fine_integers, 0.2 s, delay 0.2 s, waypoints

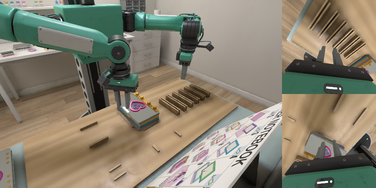R 596 -130 107, 1 0 -100, -77 -64 -1, 24. L 592 220 121, 1 0 -100, 51 -86 1, 24. Base. Camera 996 -348 449, -67 50 -55, 60 80 0
59560,-12964,10732,-28338,13380,-91,2371,59207,21999,12090,30245,8317,105,2446,0,0,0

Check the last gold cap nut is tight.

58769,-22946,11510,-30229,8502,-115,2371,59206,22058,12081,30257,8274,-19,2446,22,27,7
